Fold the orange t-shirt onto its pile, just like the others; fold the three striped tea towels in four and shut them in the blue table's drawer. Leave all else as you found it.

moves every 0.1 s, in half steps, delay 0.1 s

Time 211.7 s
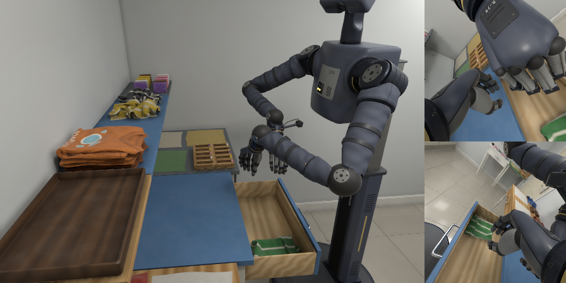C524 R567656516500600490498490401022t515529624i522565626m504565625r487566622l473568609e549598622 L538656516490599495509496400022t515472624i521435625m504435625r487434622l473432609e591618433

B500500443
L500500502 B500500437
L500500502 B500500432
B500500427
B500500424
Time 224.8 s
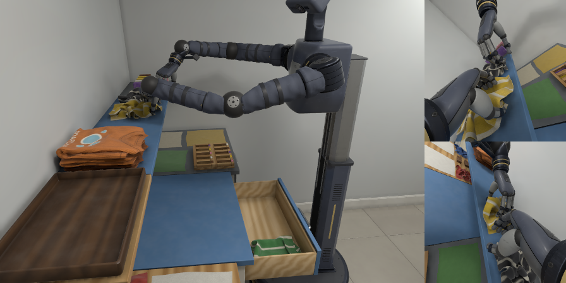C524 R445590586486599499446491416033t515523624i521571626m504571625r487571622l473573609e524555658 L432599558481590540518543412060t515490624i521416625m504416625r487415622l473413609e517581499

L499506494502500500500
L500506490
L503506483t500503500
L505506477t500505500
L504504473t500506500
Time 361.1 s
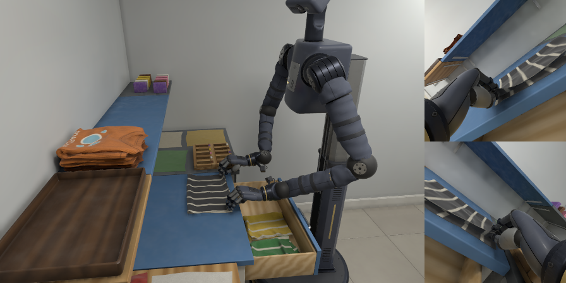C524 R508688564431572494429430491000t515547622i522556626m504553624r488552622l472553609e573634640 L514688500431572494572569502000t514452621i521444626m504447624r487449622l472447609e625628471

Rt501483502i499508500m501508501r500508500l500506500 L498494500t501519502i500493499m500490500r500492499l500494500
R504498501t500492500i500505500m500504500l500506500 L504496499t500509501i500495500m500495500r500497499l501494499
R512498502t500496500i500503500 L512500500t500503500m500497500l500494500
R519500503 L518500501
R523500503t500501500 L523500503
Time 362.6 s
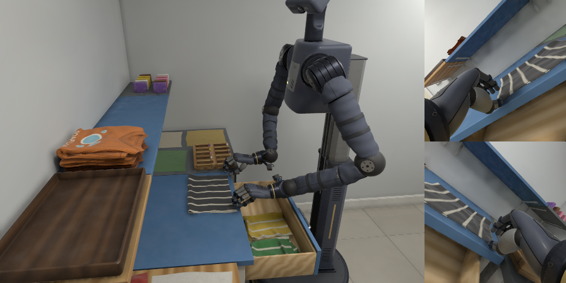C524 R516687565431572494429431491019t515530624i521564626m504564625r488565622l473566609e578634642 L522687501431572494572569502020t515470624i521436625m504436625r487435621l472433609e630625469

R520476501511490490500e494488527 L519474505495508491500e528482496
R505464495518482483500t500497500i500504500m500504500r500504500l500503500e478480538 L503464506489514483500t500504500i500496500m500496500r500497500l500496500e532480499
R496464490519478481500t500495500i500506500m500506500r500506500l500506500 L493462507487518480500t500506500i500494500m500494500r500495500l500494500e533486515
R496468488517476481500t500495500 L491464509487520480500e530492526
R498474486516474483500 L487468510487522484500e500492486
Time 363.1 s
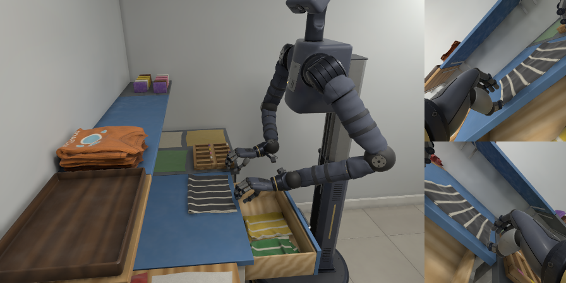C524 R520680564440580495424441475030t515524624i521570626m504570625r488570622l473572609e576631649 L526680502439579495579561491031t515476624i521430625m504430625r487430621l472428609e639621471

R500484486514472486500 L481476511488526488500
R496490484512472486500 L471484509488528486500
R491490483512470484500 L464488506489526483500
R491490481514470484500 L458490506489526483500
R493492483514470486500 L455488511487528484500
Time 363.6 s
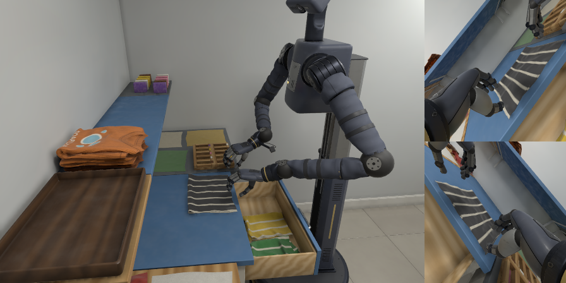C524 R519676559454589492426457447036t515521624i521573626m504573625r488573622l473575609e566624655 L520674505450586498581546465036t515478624i521428625m504428625r487428621l472425609e623616451

R493492481512470484500e439466501 L453488511487528482500
R491494479512470484500e435462496 L451492510487528482500
R490496477514470484500 L449494510489526483500
R490496475514470484500 L449494512489526483500
R490498475510470484500 L452496518490530485500
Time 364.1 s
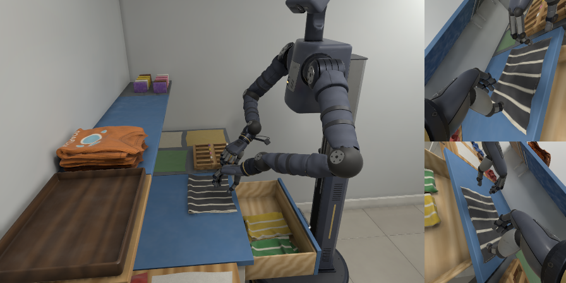C524 R518674554470595493440476423036t515521624i521573626m504573625r488573622l473575609e550615655 L507672508463593498575528440036t515478624i521428625m504428625r487427621l472425609e590605436

R490500475508468487500 L451498522492532487500
R487502472508468489500 L449502526494534489500
R483504470508468489500 L448504532494534489500
R483506468506468487500 L449506534495534491500
R483506468504468489500e435432443 L449508538496534490500
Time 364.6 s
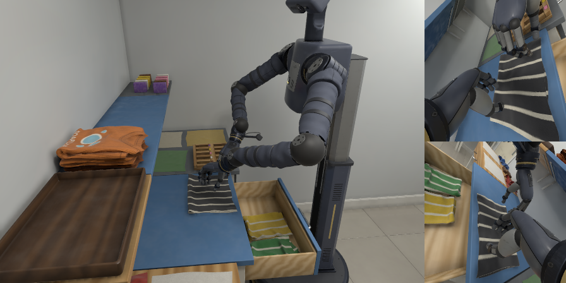C524 R515675546483598495465489407036t515521624i521573626m504573625r488573622l473575609e533603647 L494673515474597499555514418036t515478624i521428625m504428625r487427621l472425609e563595438

R486506472505474491500e444436440 L459508533496528490500
R489506479505480491500 L469506521495520493500
R493506483503482493500 L476506516495518495500e443466539
R493506481503484493500e472456448 L476506518497518496500e469498533
R493510479503484493500 L479512521497518496500e490530526
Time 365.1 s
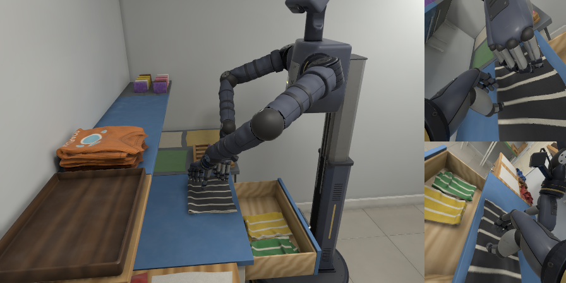C524 R511677539492600496487495401036t515521624i521573626m504573625r488573622l473575609e519587632 L483675523481598500533506406036t515478624i521428625m504428625r487427621l472425609e538581450

R492514473503484493500 L480518525497518494500
R487516472503484493500e482406355 L479522523499516494500
R483514480501488496500e496434381 L483522519499512496500
R489516492502492498500e504490451 L491524509500508498500
R497522496502496498500e506520487 L495524509500506500500
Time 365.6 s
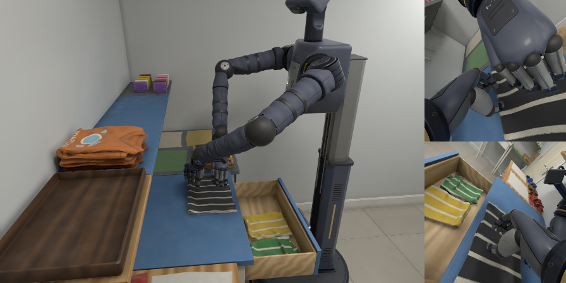C524 R508681533498600498502498400036t515521624i521573626m504573625r488573622l473575609e513569604 L478680528485599501519503402036t515478624i521428625m504428625r487427621l472425609e535590459

R498522498502496498500e505526495 L498524510500506500500
R498524498 L497526507
R500530498500500498500 L498530500
R500522498 L500520498
L502508498
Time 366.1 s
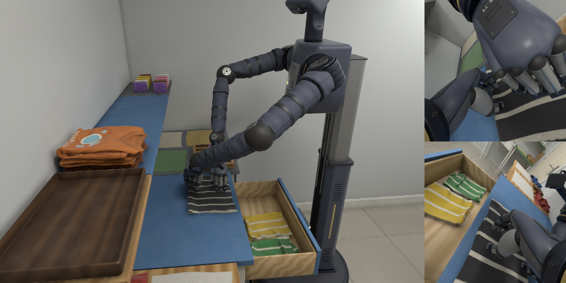C524 R507688532500600499505499400036t515521624i521573626m504573625r488573622l473575609e515576602 L477687530486599501515504401036t515478624i521428625m504428625r487427621l472425609e535597464

hold
hold
hold
hold
R500502500 L500502500
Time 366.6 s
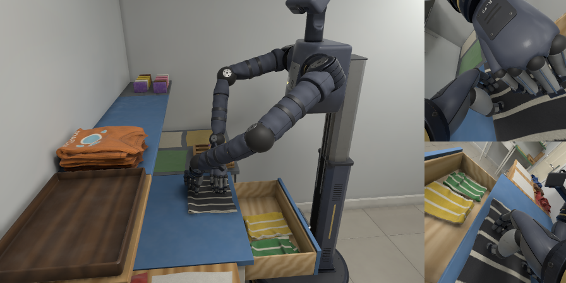C524 R507689532500600499505499400036t515521624i521573626m504573625r488573622l473575609e515577602 L477688530486599501515504401036t515478624i521428625m504428625r487427621l472425609e536598464

R500508500 L498508500
R502512500 L498512502
R502510500 L498508502
L500506500
hold
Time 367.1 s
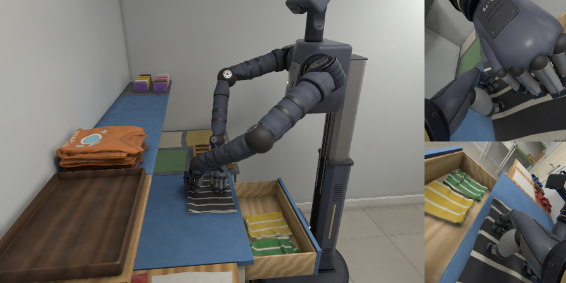C524 R507690532500600499505499400036t515521624i521572626m504573625r488573622l473575609e516578601 L476690530486599501515504401036t515479624i521428625m504428625r487427621l472425609e536599465

L500508500
hold
Rt501502500i500499500r500495500l500495500 Lt500497500i500501500r500505500l500505500
R500504500t501509499i500495499m500498500r500494500l500494500 L500506498t501490498i500504499m500502499
Rt502516497i500491498m500496499 Lt501483496i500508498m500504499
R498506500t502518496i500490498m500495499 Lt502481495i500509498m500505499
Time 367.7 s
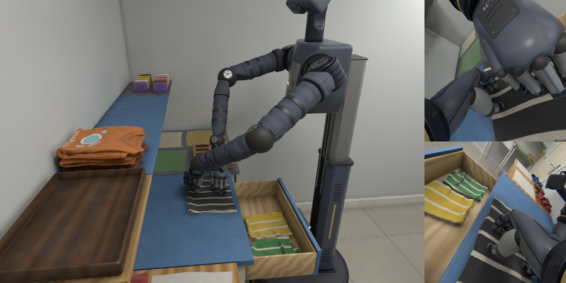C524 R508690532500600499505499400034t515523624i521571625m504572625r488569622l473571609e516578601 L476690530486599501515503401034t515477624i521429625m504428625r487431621l472429609e536599465

Rt502519495i500490498m500494499r500498500l500497500 Lt502481494i499511498m500506499r500502500l500502500
Rt501511497r500497500l500496500 Lt501485495i499510498m500505499r500503500l500503500
Rt501508498i500493499m500496500r500496500l500495500 L502506500t501486496i500510498m500506499r500503500l500504500
Rt500503499m500497500r500495500l500496500 L500506500t500493498r500504500l500504500
R500504502t500499501i500497500l500496500 Lt500496500i500505499m500503500r500504500l501504500
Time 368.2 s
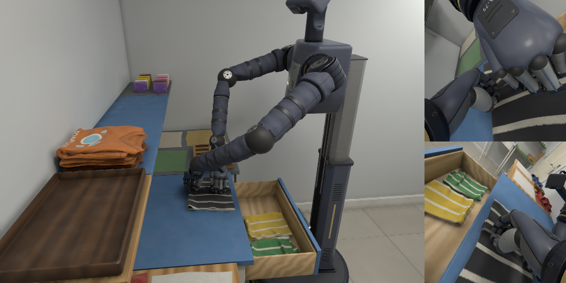C524 R507690532500600499505499400003t517544620i521560623m504564623r488564622l473566609e516579601 L476690530486599502515504401001t517454618i520440623m504436623r487435621l472433609e536600465

Rt499497502i500499500m500499501r500496500l500497500 Lt499501501i500503499r500504500l501504500
Rt499495502m500500501l500497500 Lt499505503i500502501m500501501r500503500l500503500
R500506502t499494502i500501501 L500508498t499507503i500500501r500503500l500502500
Li500500501l500502500
Rt500495502i500502501m500501501r500501500l499501500 L502508498r500502500l500502500
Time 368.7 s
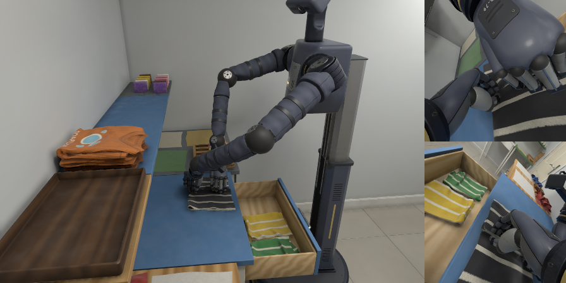C524 R507690532500600498505498400006t516539622i521559624m504562624r488559622l473561609e516579602 L476690530486599502515504401004t516459621i521442624m504438624r487441621l472438609e536600465

Rt500495502i500504501m500502501 Lt500499500i500501500m500501500
R500506500t500502500i500500501m500500501r500499500l500499500 Lt500494498i500503499m500503499l500501500
Rt501509497i500496499m500498499 Lr500501500
R500506502t501511496i500494498m500497499r500498500 Lt500496499i500502500m500502500l500501500
Rt502514494i500492497m500496498r500498500l500499500 Lt501492497i500504499m500502500
R500504502t502516493i500491497m500496499 Lt502485494i500508498m500504499r500501500
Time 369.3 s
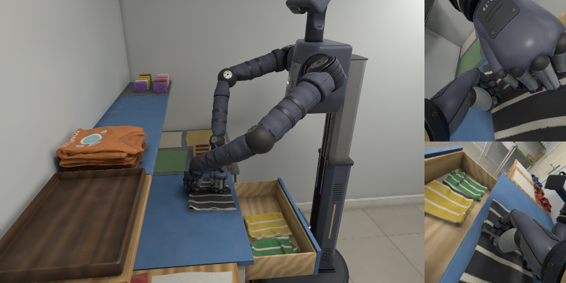C524 R507690532500600498505498400003t516541622i521558624m504560624r488558622l473560609e516579602 L476690531486599502515504401001t516458621i521443623m504441624r487443621l472441609e536600466

Rt503521491i499488496m501495499 Lt502480491i499512496m500506498l500501500
R500506500t503522489i499487495m501495498 Lt502479490r500501500
Rt503522489i499486495m500494498r500498499l500498500 Lt503478489i499514495m501506498r500502500l500502500
Rt503523489 L499506496t503477489l500502500
Rm500494498 Lm500506498r500502500l500502500
